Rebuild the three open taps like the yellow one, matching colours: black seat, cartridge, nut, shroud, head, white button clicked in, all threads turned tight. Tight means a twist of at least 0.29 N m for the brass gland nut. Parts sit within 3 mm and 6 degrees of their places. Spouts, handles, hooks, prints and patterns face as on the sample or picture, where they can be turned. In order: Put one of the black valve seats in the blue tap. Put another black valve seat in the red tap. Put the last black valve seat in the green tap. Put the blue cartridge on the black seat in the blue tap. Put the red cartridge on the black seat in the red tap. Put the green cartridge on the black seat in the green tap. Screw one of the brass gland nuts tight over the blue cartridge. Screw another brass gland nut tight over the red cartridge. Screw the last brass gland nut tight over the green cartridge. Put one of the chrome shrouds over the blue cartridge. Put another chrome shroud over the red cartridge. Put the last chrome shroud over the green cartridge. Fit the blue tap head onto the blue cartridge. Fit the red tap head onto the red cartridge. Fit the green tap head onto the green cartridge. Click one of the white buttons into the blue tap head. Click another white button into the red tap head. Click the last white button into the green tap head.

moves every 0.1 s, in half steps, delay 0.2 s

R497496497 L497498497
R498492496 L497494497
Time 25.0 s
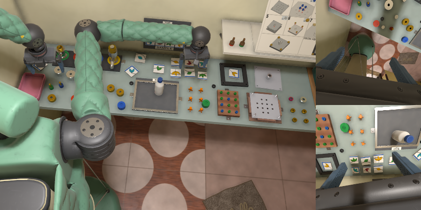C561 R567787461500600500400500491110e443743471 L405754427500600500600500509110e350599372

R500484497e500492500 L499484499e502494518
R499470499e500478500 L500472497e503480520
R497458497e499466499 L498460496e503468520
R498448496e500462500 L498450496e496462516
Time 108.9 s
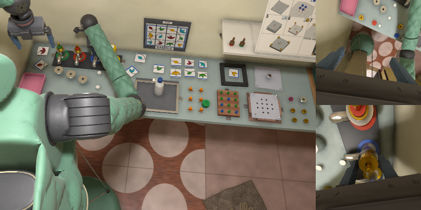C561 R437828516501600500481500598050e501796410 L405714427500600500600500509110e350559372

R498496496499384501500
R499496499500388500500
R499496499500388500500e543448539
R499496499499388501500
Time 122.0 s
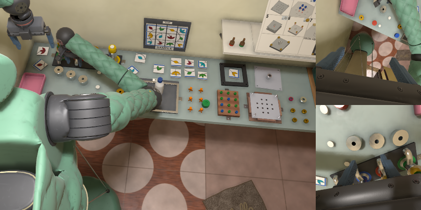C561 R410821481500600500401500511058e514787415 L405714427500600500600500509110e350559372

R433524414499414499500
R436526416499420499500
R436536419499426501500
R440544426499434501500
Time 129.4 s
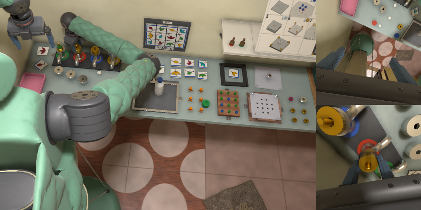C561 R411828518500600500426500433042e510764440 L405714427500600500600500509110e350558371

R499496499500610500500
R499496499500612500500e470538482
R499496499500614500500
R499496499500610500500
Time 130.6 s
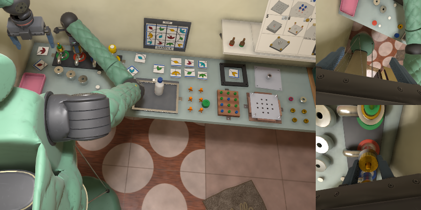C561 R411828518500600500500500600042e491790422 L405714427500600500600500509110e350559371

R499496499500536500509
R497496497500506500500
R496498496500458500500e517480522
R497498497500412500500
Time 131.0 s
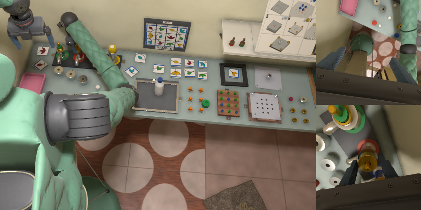C561 R412827518500600500527500596051e487793419 L405714427500600500600500509110e351559372

R500496500500390500500
R498496496500386500500e540452542
R497496497500386500500
R500496497500388500500
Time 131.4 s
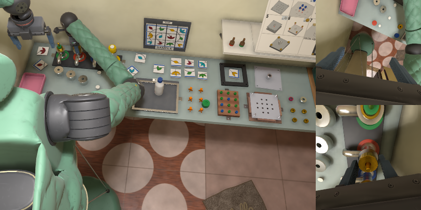C561 R411828518501600500452500588051e496786426 L405714427500600500600500509110e350559372

R497496497499388501500
R499496499499386501500e526452539
R499496499500388500500
R500496497500386500500
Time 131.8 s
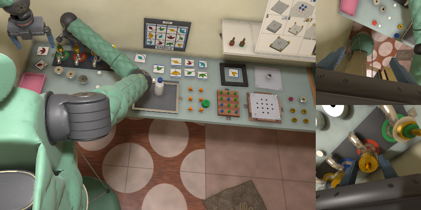C561 R411828518500600500407500537051e504777432 L405714427500600500600500509110e350559372

R498496496500390500500
R499496499500388500500
R499496499500390500500e509456531
R499496499499388499500
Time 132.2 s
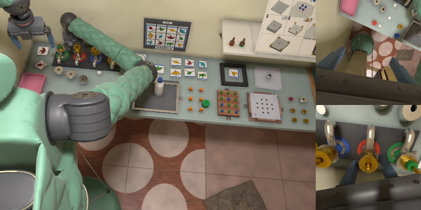C561 R411828518500600500414500448051e509768438 L405714427500600500600500509110e350559371

R499494499500390500500
R497496497500386500500
R500496497500386500500
R499496499500388500500
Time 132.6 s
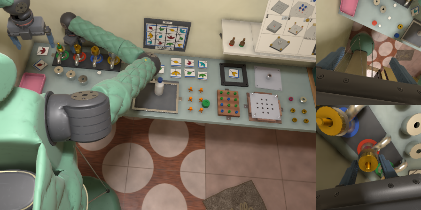C561 R411828518500600500478500403051e512759443 L405714427500600500600500509110e350559371

R499496499500388500500
R497496497500390500500e496464524
R497496497499408499500
R499496499500434500484
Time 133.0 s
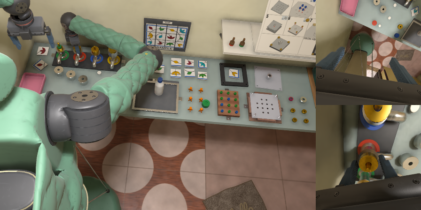C561 R411828518500600500546500411051e514752447 L405714427500600500600500509110e350559371

R499496499500464500500
R500496497500486500500
hold
hold
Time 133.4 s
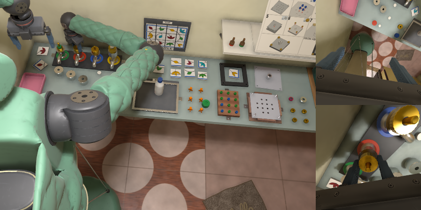C561 R412828518500600500572500430041e514749448 L405714427500600500600500509110e350559371

hold
R497496497500500500490
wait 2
R497496497500546500500
R497496497500590500500
R497496497500612500500
R497496497500612500500e484532488
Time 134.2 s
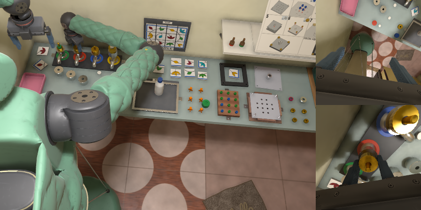C561 R412828518500600500555500417041e514752447 L405714427500600500600500509110e350559371

R497496497500616500500
R497496497500614500500
R497496497500612500500
R497496497500614500500
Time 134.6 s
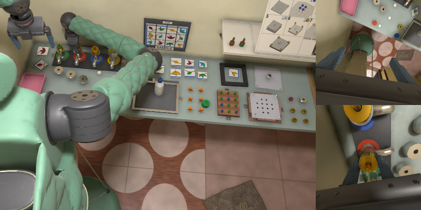C561 R412828518500600500469500405041e512759443 L405714427500600500600500509110e350559371

R499496499500612500500
R499496499500612500500e474536481
R499496499500612500500
R499496499500610500500
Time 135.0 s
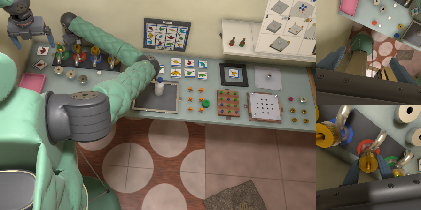C561 R412828518500600500409500458041e509768438 L405714427500600500600500509110e350559371

R499496499501614499500
R499496499501612499500e466540478
R499496499501614499500
R499496499501614499500
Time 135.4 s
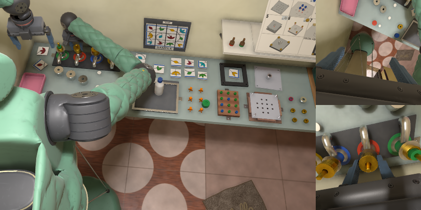C561 R411828518500600500403500525041e504776432 L405714427500600500600500509110e350559371

R499496499501614499500e457540475
R499496499500614500500
R499496499500612500500
R497496497500610500500e446538473
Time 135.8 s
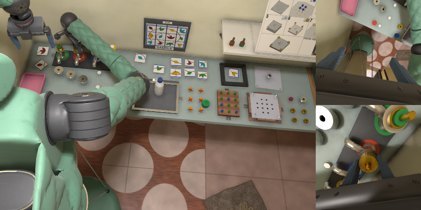C561 R411828518500600500461500592041e497785426 L405714427500600500600500509110e350559371

R497496497500592500500
R497498497500568500510
R497498497500538500500
R497498497500506500500
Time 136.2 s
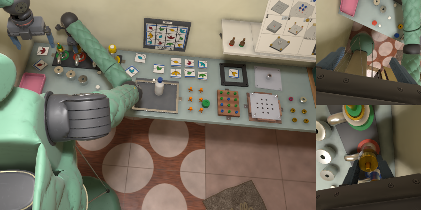C561 R412828518500600500521500598041e488793420 L405714427500600500600500509110e350559371

R497496497500456500500
R499496499500412500500e538462539
R500496500500392500500
R499498499500386500500
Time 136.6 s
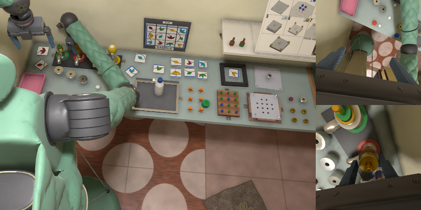C561 R411828518500600500502500600051e492790422 L405714427500600500600500509110e350559372

R497496497500388500500e535452539
R497494497500386500500
R500496497500388500500
R497498497499390501500
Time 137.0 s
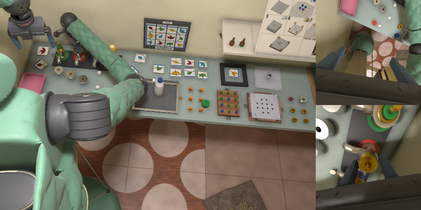C561 R411828519501600500435500576051e501780430 L405714427500600500600500509110e350559371

R500496497500386500500e522452535
R497496497500388500500
R500496500500390500500
R499496499497388500500
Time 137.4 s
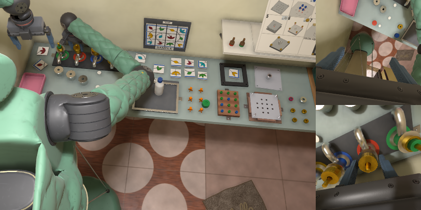C561 R411828518500600501400500496051e507771435 L405714427500600500600500509110e350558372

R499496499499388499500
R498496496500386500500e508458530
R497496497500390500500
R499494499500388500500
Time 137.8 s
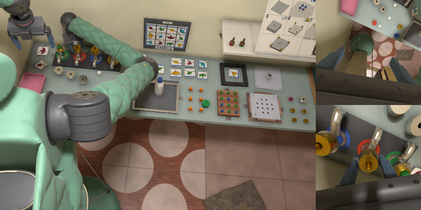C561 R411828519501600500426500433051e510763441 L405714427500600500600500509110e350559372

R500496497500388500500
R500496497500388500500
R497496497500386500500e498464526
R497496497500392500500
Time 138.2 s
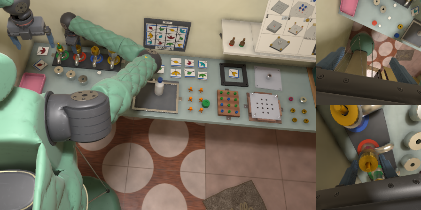C561 R412828518500600500498500400051e513756445 L405714427500600500600500509110e350558371

R499496499500412500500
R499496499500432500484
R499496499500462500500
hold
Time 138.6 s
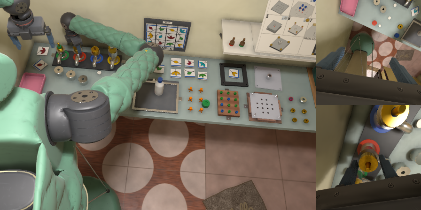C561 R411828518500600500563500423051e514750448 L405714427500600500600500509110e350559371

R499496499500498500500
hold
R499496499500500500492
hold
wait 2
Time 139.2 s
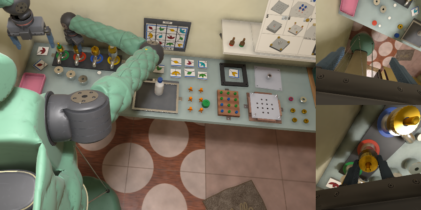C561 R412828518500600500572500430041e514749448 L405714427500600500600500509110e350559371

R497498497500546500500
R497498497500590500500
R497498497500612500500e484532488
R497498497500612500500
R497498497500612500500
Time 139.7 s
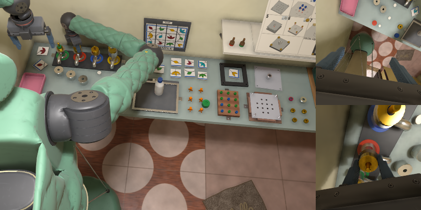C561 R412828518500600500529500404041e513753446 L405714427500600500600500509110e350559371

R497498497500612500500
R497498497500612500500
R497498497500614500500e477536484
R499498499500614500500
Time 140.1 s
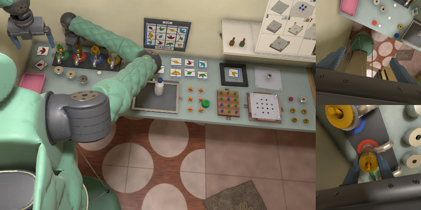C561 R412828518500600500451500413041e511761442 L405714427500600500600500509110e350559371

R499498499500614500500
R499498499500612500500
R499498499500614500500
R499498499500612500500e470540479
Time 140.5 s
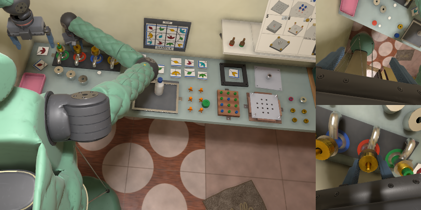C561 R411828518500600500403500476041e508769437 L405714427500600500600500509110e350559371

R499498499500614500500
R499498499501612499500
R499498499501614499500
R499498499501612499500e457540475
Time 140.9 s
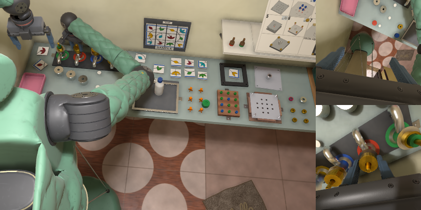C561 R411828518500600500416500554041e503778431 L405714427500600500600500509110e350559371

R499498499500614500500
R499498499500614500500
R499498499500608500500e448536473
R499498499500590500500
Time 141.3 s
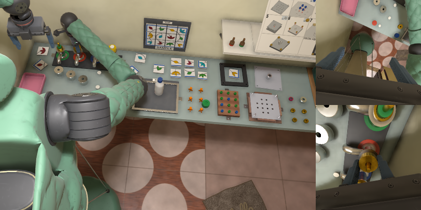C561 R411828518500600500481500598041e495787424 L405714427500600500600500509110e350559371

R499498499500568500510
R499498499500538500500
R499498499500508500500
R497496497501456499500
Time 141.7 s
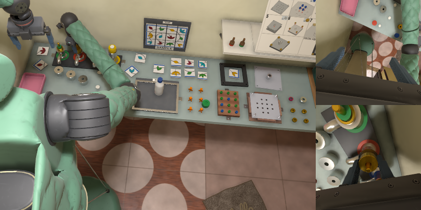C561 R412828518500600500531500595051e488793420 L405714427500600500600500509110e351559372

R497496497501412499500e536462537
R499496499500392500500
R500496497499386501500
R498496496499388501500e535454539
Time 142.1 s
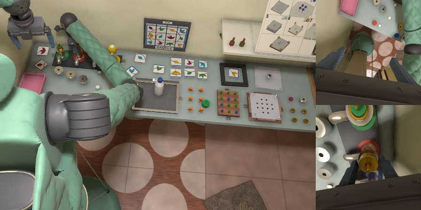C561 R411828519500600500481500598051e495787425 L405714427500600500600500509110e350559372

R497494497500388500500
R499496499500390500500
R497496497500386500500
R500496497500388500500e519452535
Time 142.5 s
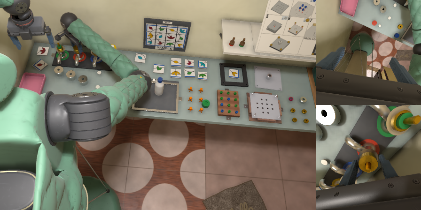C561 R411828518500600500416500554051e503778431 L405714427500600500600500509110e350559371

R499496499500390500500
R500496500500388500500
R497498497499388499500
R500496497499388499500
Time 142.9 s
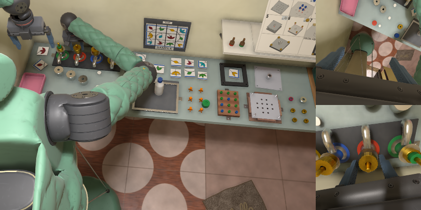C561 R411828518500600500406500467051e508769437 L405714427500600500600500509110e350559372

R497496497500388500500e508460530
R497496497500390500500
R499494499500388500500
R500496497500388500500
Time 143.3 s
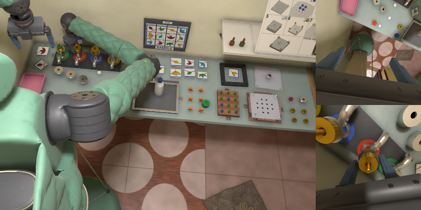C561 R411828518500600501450501413051e511761442 L405714427500600500600500509110e350559371

R500496497500390500500
R497496497499388499500
R497496497499392499500e493464524
R499496499500410500500
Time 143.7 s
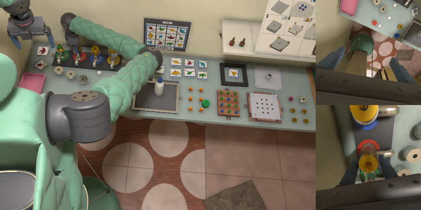C561 R411828518500600500528500404051e513754446 L405714427500600500600500509110e350559371

R499496499500434500484
R500498497500462500500
R499496499500486500500
hold
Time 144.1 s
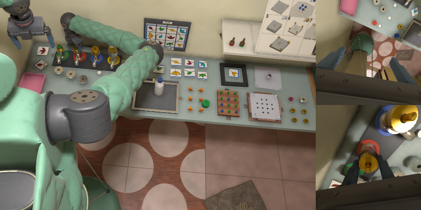C561 R411828518500600500571500430042e514749449 L405714427500600500600500509110e350559371

hold
R499496499500500500490
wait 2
R499496499500546500500
R499496499500590500500
R499496499500612500500
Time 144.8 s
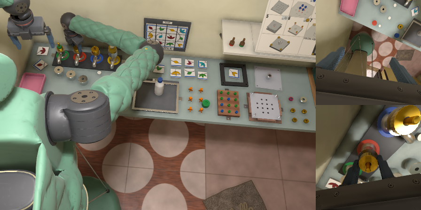C561 R411828518500600500570500429042e514750448 L405714427500600500600500509110e350559371

R499496499500612500500e484532488
R499496499500612500500
R499496499500614500500
R499496499500610500500
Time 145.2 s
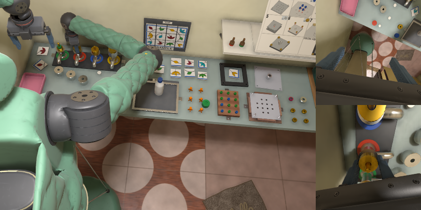C561 R411828518500600500498500400042e513757444 L405714427500600500600500509110e350559371

R499496499500612500500
R499496499500612500500e476536482
R499496499501614499500
R499496499501614499500
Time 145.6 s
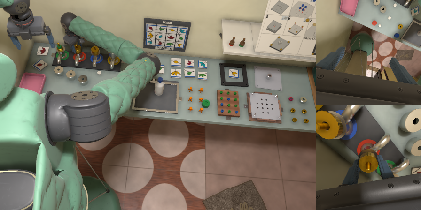C561 R411828518500600500427500432042e510765440 L405714427500600500600500509110e350559371

R499496499501614499500
R499496499501612499500e470538479
R499496499501612499500
R499496499501614499500
